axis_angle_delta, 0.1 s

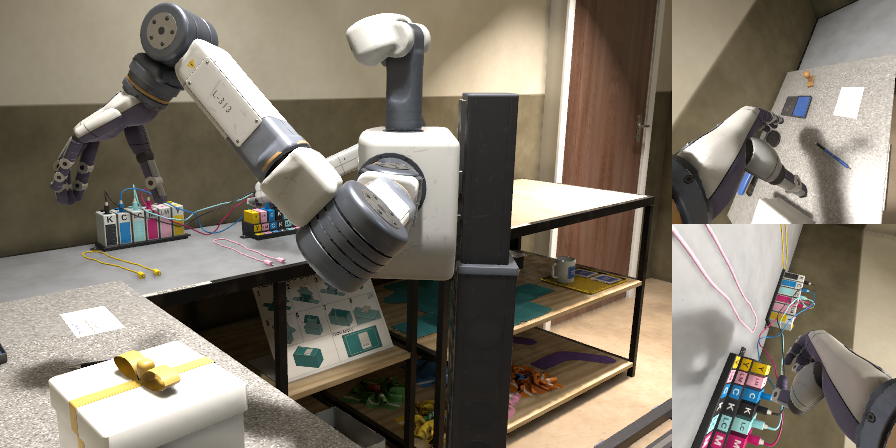R 449 -513 113, 32 -81 -48, 94 34 6, 9, tips 17 30 106, 18 64 107, 6 44 74, -10 40 66, -21 39 60. L 420 460 315, 0 0 -100, -100 0 0, 96, tips 15 12 123, 21 -106 124, 4 -106 125, -13 -107 122, -28 -104 102. Base. Camera 38 1239 458, 11 -97 -22, -99 -12 0

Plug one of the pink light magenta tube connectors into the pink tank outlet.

right position: -0.9 4.7 -0.6; rotation: 0.81 0.38 0.45 17.3; gripper: 0.9; thumb: 0.0 0.0 0.1; index: 0.1 -0.1 0.0; middle: 0.0 0.0 0.0; ring: 0.0 0.0 0.0; little: 0.0 0.0 0.0
left position: 0.0 0.0 0.0
base: 0.0 0.0 0.0
